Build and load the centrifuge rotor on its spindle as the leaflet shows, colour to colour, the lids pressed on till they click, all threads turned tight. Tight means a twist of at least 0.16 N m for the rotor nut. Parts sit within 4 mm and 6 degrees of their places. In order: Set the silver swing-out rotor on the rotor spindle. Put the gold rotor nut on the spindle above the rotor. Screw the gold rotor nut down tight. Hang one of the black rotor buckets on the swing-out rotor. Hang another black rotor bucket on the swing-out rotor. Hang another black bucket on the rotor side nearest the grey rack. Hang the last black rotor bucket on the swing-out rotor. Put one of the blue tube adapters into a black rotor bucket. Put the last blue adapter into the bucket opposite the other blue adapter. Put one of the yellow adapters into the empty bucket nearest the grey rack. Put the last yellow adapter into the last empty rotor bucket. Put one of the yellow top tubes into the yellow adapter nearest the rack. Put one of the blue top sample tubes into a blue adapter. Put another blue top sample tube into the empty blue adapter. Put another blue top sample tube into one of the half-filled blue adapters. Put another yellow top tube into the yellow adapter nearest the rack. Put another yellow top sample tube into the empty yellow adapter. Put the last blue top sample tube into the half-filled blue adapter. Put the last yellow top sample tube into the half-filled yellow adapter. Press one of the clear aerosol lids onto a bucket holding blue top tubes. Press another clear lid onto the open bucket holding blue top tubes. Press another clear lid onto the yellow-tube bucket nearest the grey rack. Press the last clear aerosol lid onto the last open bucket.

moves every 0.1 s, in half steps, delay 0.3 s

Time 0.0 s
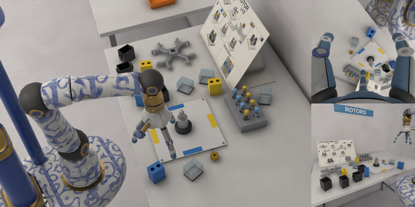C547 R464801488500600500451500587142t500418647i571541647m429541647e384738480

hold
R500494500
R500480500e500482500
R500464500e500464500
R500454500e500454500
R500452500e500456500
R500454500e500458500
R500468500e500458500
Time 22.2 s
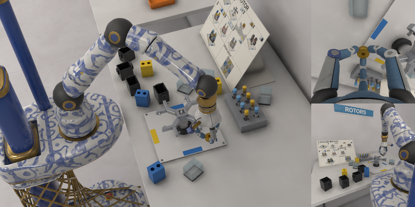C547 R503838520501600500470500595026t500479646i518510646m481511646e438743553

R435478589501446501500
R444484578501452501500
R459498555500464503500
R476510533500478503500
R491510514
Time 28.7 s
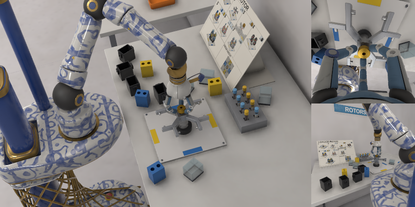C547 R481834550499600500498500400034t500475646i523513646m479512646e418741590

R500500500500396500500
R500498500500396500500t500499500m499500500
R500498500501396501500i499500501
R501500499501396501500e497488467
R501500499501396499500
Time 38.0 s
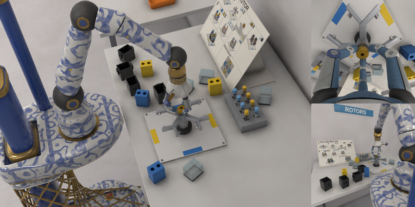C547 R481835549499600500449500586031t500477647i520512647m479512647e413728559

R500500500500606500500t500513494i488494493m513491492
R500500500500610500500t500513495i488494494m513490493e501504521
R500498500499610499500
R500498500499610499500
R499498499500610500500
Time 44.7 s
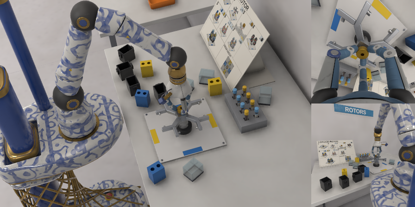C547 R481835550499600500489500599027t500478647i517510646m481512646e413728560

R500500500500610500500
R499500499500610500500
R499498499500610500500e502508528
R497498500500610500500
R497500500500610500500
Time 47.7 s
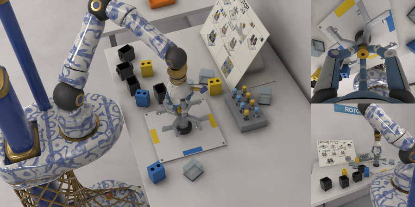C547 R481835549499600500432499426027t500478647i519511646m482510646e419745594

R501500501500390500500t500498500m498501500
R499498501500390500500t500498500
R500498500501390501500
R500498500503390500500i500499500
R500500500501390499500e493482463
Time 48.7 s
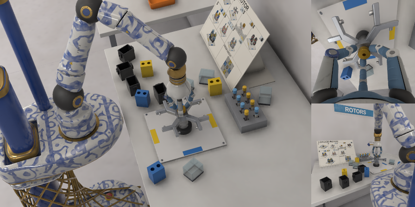C547 R481835550499600500591501459034t500475646i522512646m479512646e414732574

R500498500500392500500e496494479
R500500500501392499500
R500500500501390501500
R499498499501390501500
R500498500500390500500
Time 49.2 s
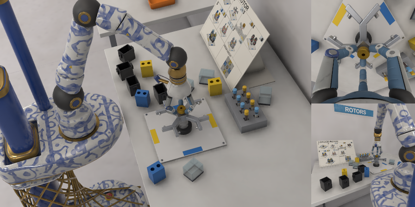C547 R481835550499600500583501556034t500475646i522513646m478512646e414730566

R500500500500390500500
R500500500501390501500
R500500500501398501500t500499500m499500500e499498490
R500500500501436499500i501500500
Rm499501501
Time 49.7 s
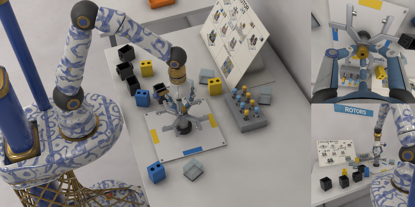C547 R481835550499600499496500600034t500475646i522513646m479512646e413728560

R500498500500496500500
hold
R500500500
hold
hold
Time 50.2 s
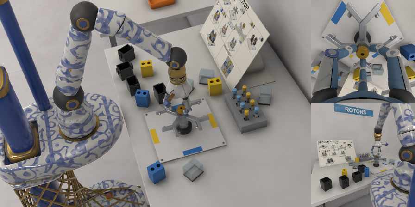C547 R481835550499600500449500586036t500474646i523513646m477513647e413728558

R499500499
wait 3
R500500500500502500500t500505500i497498501m504497500
hold
Rt500505500i496498500m505497500
R500500500500508500500t500499500i495497500m501500500
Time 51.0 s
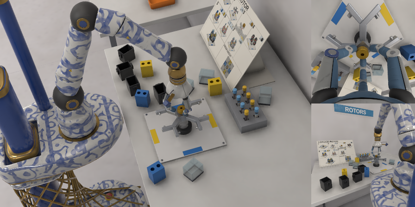C547 R481835549499600500449500586036t500474646i523513646m477513647e413728558

R500500500500546500500t500503499i497498499m504498498
R500500500500584500500t500507497i492496496m509494495
R500500500500604500500t500512495i488494493m514491493
R499500499500608500500i487494493m513490493e502504523
R499500499499610501500i488494494
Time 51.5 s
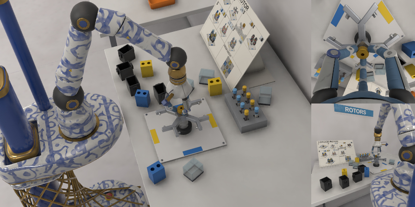C547 R481835550499600500462500593029t500477647i518510647m480512647e413728559

R500498500499610501500
R499498499499610499500
R499500499499610499500
R499500499500610500500
R499500499499610501500e503508530
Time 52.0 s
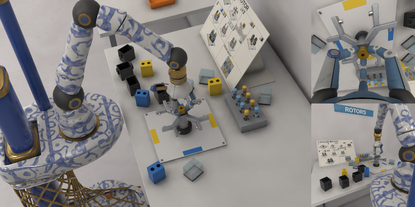C547 R481835550499600500557501582026t500479646i517510646m481512646e414729564

R497498497499610501500
R496500498500610500500m512488493
R496500498500610500500e503514535
R496500498499610501500
R497500500499610501500
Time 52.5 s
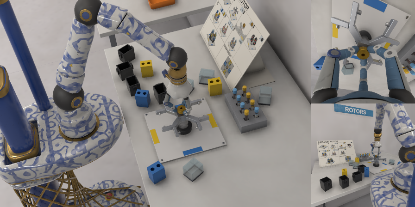C547 R481835550499600500600501495026t500479646i518510646m482512646e414731570

R496500498499610501500
R496500498497608500500e507524545
R494500500497608500500i486495494m510488494
R494500500500610500500
R494500500500610500500e513534548
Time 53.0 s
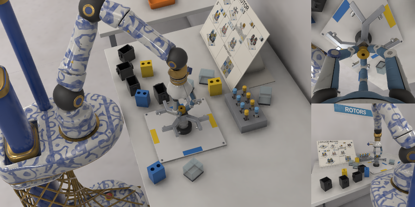C547 R481835549499600500548501413026t500479646i519510646m483512646e416735580

R496500501499610501500
R496500501499602501500
R496500501500564500500
R496500501500524500500
hold
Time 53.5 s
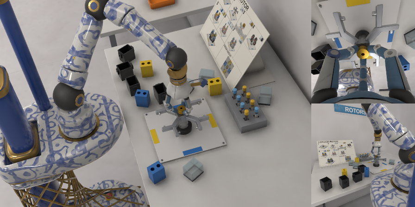C547 R481835549499600500443499417026t500479646i519510646m483510646e419745594

hold
R499500501500500500500
hold
hold
hold
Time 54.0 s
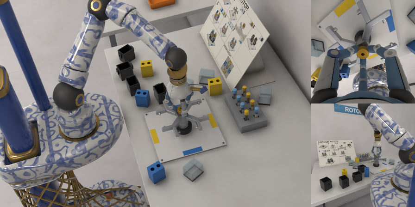C547 R481835549500600500428500430026t500478646i518510646m482510646e419746595

R500500500500500500500
hold
hold
hold
Ri488495494m510491494
R497500503501498501500t500505499i494498498m505495498
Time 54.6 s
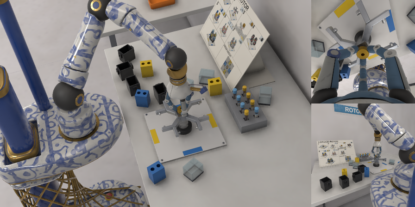C547 R481835549500600500428500431026t500478646i518510646m482510646e419746595

R496500501500490503500t500499500i500500501m501500500
R496500501500452503500i501500500m499500500
R496500501500414500500t500499500i501501500m498501500
R497500500501396499500t500498500i501500499m497502500
R500500500501392501500e490468457
R501498501501390501500i500499499
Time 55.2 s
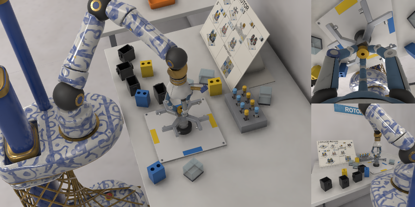C547 R481835549499600500446499416030t500476647i520512647m481510646e418743591

R501498501503390500500i500499499
R499498499501390499500e491476459
R500498500501392499500
R500500500500392500500i499498499
R501498499500390500500
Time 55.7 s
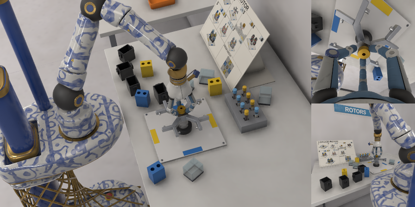C547 R481835550499600500533500406034t500475647i521513646m479512646e416736581

R500498500501390501500i499499500
R500498500501392501500
R500500500501392501500e496492476
R500500500501392499500
R500500500501390499500i500501500
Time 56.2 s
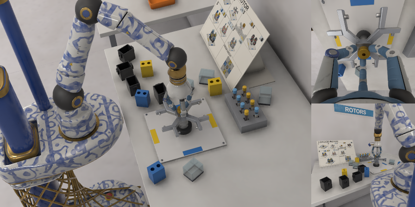C547 R481835549499600500599501488034t500475647i521511646m478512646e414731569

R500498500500390500500
R500498500501392501500
R500500500501392501500
R500500500500390500500e499498487
R500500500500390500500
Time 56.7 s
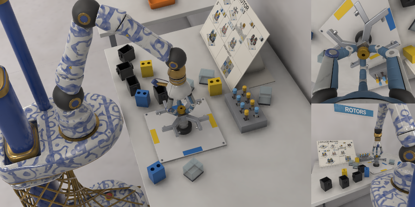C547 R481835549499600500570500571034t500475647i521512646m478512646e414729564

R500500500500392500500i501500500m499501500
R500500497500398500500
R500498500500436500500t500499500i501501501
R499498501500476500500i501501501
hold
